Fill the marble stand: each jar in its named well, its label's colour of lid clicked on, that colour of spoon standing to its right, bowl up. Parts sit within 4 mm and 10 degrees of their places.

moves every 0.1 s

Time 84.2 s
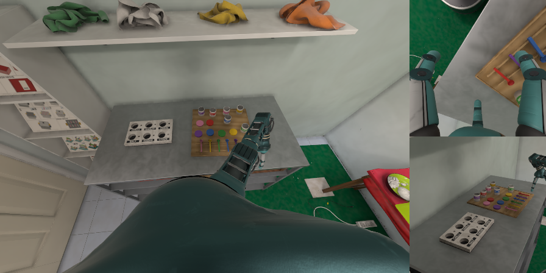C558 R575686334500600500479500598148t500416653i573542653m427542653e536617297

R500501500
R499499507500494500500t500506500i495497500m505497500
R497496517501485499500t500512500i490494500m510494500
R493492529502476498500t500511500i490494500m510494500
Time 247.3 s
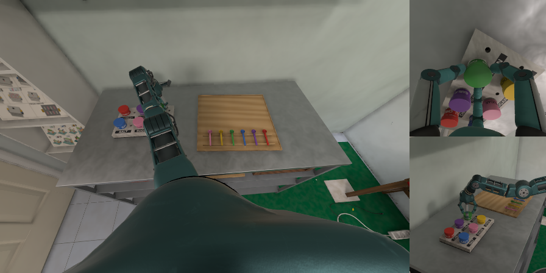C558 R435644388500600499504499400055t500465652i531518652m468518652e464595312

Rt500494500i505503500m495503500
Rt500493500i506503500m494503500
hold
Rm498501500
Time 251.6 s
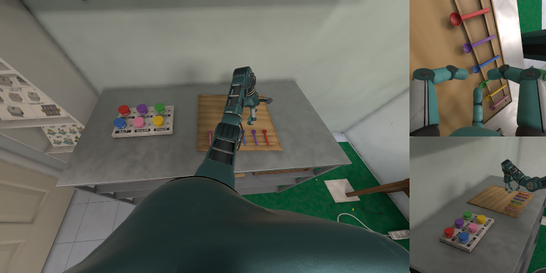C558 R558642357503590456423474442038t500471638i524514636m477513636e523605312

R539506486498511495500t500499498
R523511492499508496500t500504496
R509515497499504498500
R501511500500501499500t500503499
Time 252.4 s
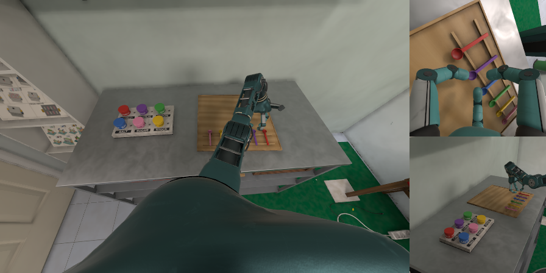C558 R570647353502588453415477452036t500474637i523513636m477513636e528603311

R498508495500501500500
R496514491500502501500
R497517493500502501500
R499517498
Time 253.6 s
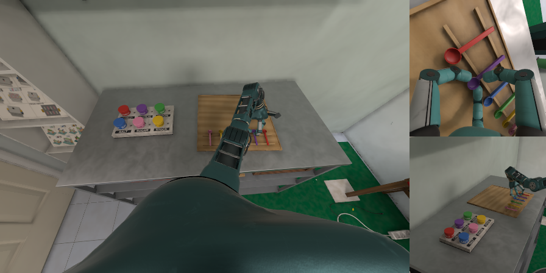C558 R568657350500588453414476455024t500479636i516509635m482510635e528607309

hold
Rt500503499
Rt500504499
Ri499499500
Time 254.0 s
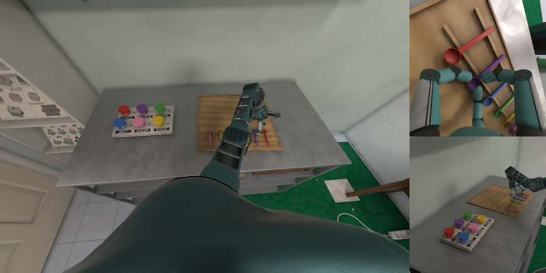C558 R568657350500588453414476455022t500479636i514508634m482510636e528608309

hold
hold
R497488502501502500500m504497497
R491475505503504499500
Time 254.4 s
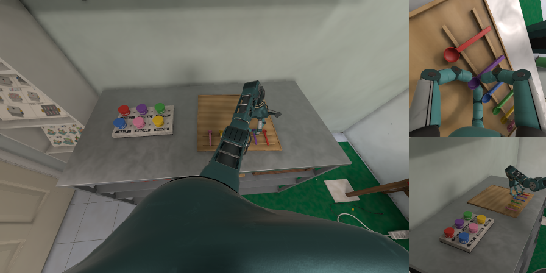C558 R567653351499589454413477456021t500480636i514508634m482510636e528607309

R474475513506507498500
R456481520508508498500
R446486523509506497500
R443489522509505497500
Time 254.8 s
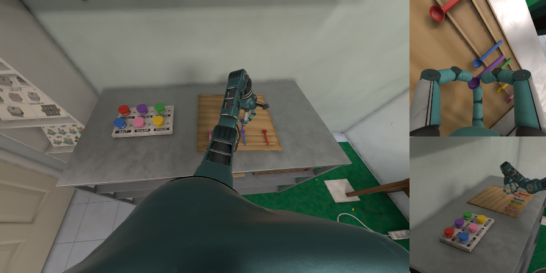C558 R548645360499594466409486462021t500480636i514508634m482510636e519608311

R444490520509504496500
R444490518510503496500
R443491517511503497500
R442490516511502497500
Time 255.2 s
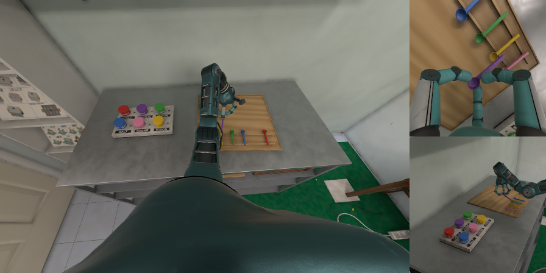C558 R523640368503598482406497465021t500480636i514508634m482510636e504611312

R442489516512502496500
R442489515513502496500
R442489513513501497500
R442489511514500498500
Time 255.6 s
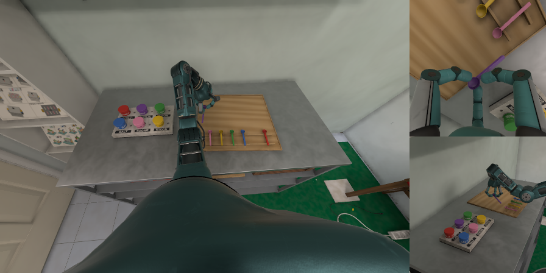C558 R497635375509600502406509468021t500480636i514508634m482510636e488611311

R442488511516499498500
R442489510516499497500
R441488508517499498500
R441488507518499499500
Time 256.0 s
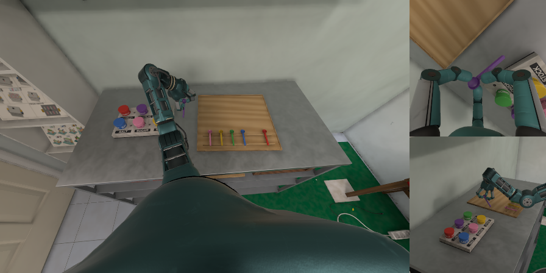C558 R471629379512595528407520471021t500480636i514508634m482510636e472611307

R441488506518498499500
R441488505518497499500
R441489504519497500500
R441492503521496500500
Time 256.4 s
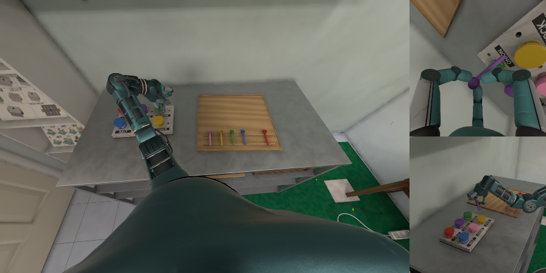C558 R445623382511583554408529474021t500480636i514508634m482510636e458610300

R442497504524493499500
R446504505526491499500
R460515508526489499500
R476525509524488499500
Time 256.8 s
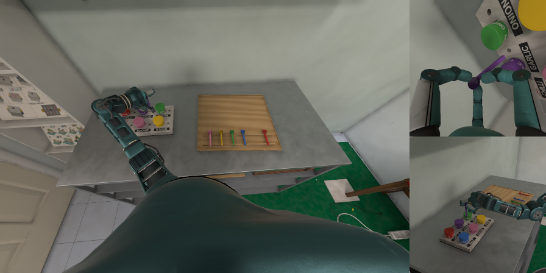C558 R424626386503557582412541475021t500480636i514508634m482510636e451616290

R490527506516491500500
R498522502508495500500
R501513500
R501505500
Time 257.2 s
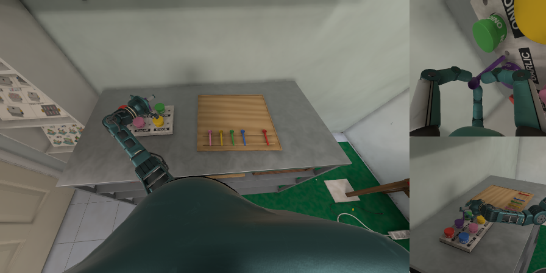C558 R422633387497547588414544474021t500480636i514508634m482510636e454622285

Rt500503498m503497499
hold
hold
hold
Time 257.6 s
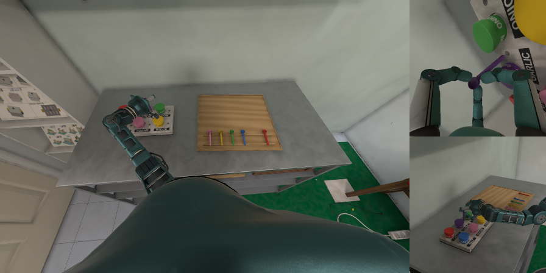C558 R422633387497547588414544474021t500480636i514508634m482510637e455622285

R500505501
R500509502m504497497
R500509502
R500506501
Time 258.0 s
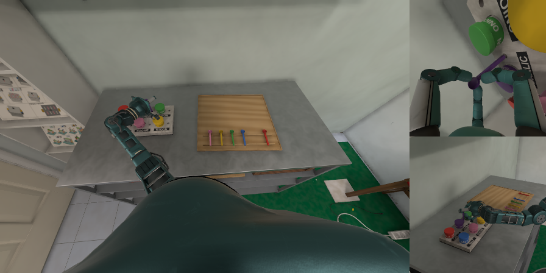C558 R422635387497547588414544474021t500480636i514508634m482510636e455622285

R500505501
R499505501
hold
hold
R500501500
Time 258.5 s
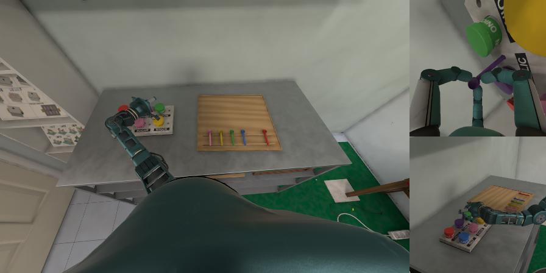C558 R422637388497547588414544474021t500480636i514508634m482510636e454622285

hold
R500502500
R500506500
R500510500499500500500
R500511500
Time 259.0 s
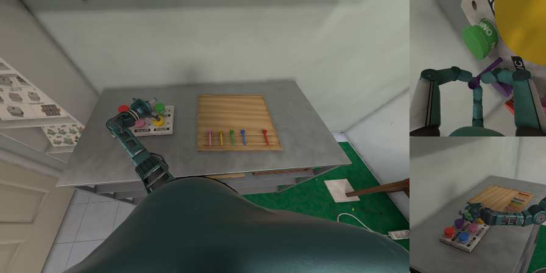C558 R422639388497548588414544474021t500480636i514508634m482510636e455622285

R500510500499501499500t500502499m503498499
R500507500t500501500m501499500
Rt500499500m499500500
Rt500499500i501501500
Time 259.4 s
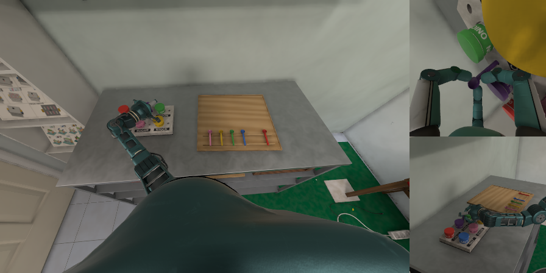C558 R422641388499549587414544474023t500479637i514508634m481511637e454621286

Rt500498499i502501500m499501499
Rt500498499i503502500m498501499
Rt500496500i504502500m497502500
Rt500497500
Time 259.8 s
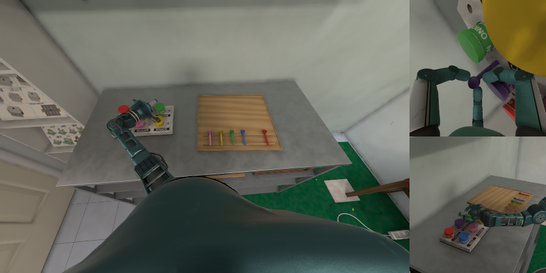C558 R422641388499549587414544474029t500475636i517510634m479512636e454621286

Ri504502501m499501500
Ri504502502
hold
hold
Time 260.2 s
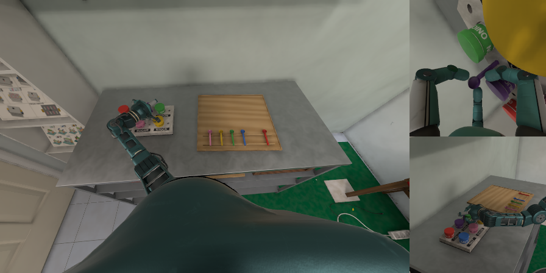C558 R422641388499549587414544474033t500474636i521512636m478513636e454621286

Ri501501501
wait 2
R502490492497500499500i501501500m499501500
R507478486493502498500
R523470488483506497500
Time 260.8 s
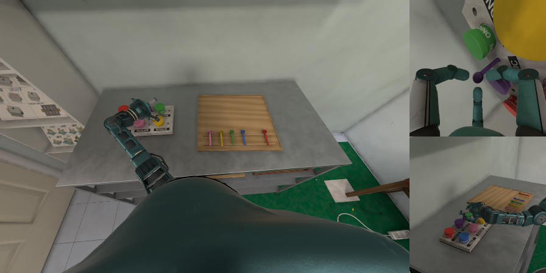C558 R423636384500553585415544473035t500474636i522513636m478513636e455623284

R540468494473508497500
R553476497471508498500
R560489498474506499500
R562495498478504500500
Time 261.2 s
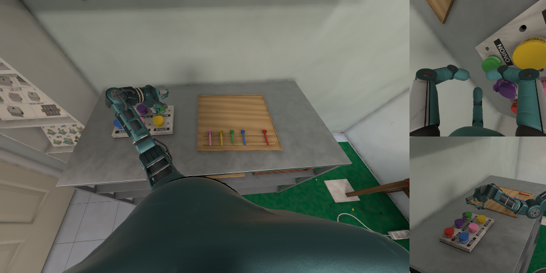C558 R445627382510581557413535466035t500474636i522513636m477513636e459617295

R562497497480504500500
R562498496481503500500
R562498496482502500500
R562499495482502500500
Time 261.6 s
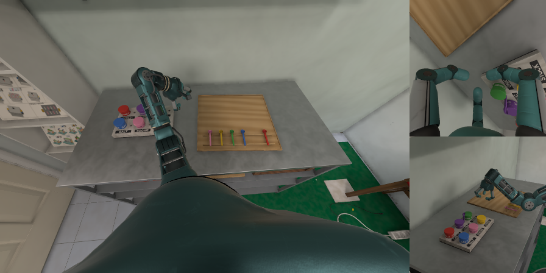C558 R473626380511594531411524461035t500474636i522513636m477513636e472614305

R562500494483502501500
R562499493484501502500
R561499492484501502500
R561500491485500501500
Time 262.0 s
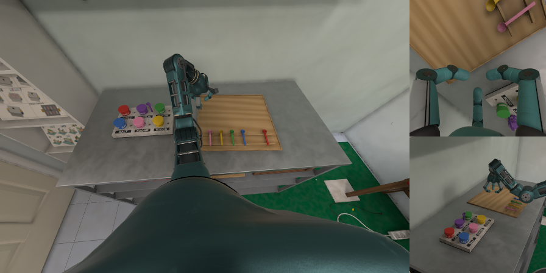C558 R500625376509599506410511458035t500474636i522513636m477513636e487609312

R561500490486500501500
R561499489486500502500
R561499488486499503500
R561500487488499503500
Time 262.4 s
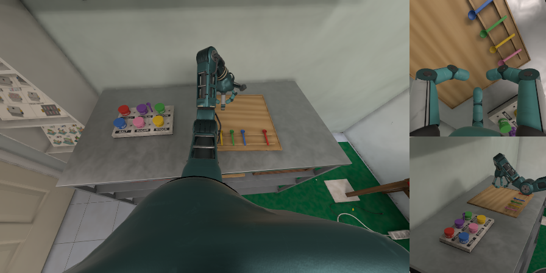C558 R527625370506599484410498456035t500474636i522513636m477513636e504604316

R560500486489499502500
R559499484489499502500
R559498483489498502500
R559499482490498502500
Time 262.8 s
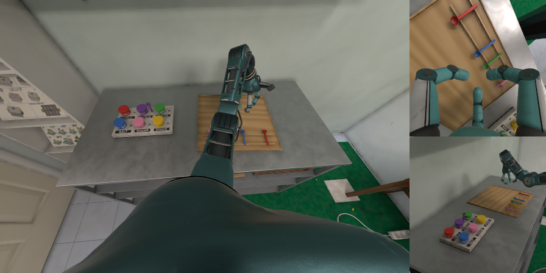C558 R554624363503594467411487455035t500474636i522513636m477513636e520596317

R557500482491498502500
R552499482492498502500
R544499484494498502500
R533500487496498501500
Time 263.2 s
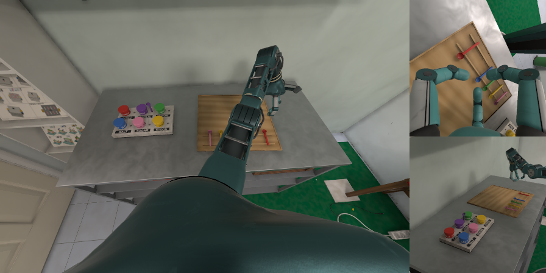C558 R576623355500589455413478455035t500474636i522513636m477513636e534586315

R523500491498498500500
R511500496
R503501499
hold
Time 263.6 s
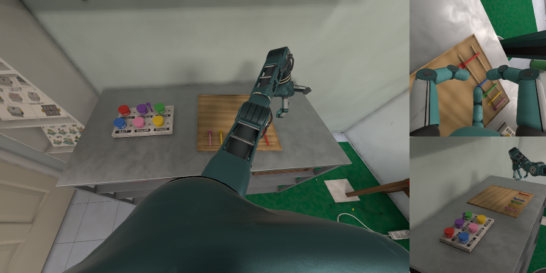C558 R583623352501589453414477454035t500474636i522513636m477513636e538584314

hold
hold
R500505500e501502501
R500512500e501509501
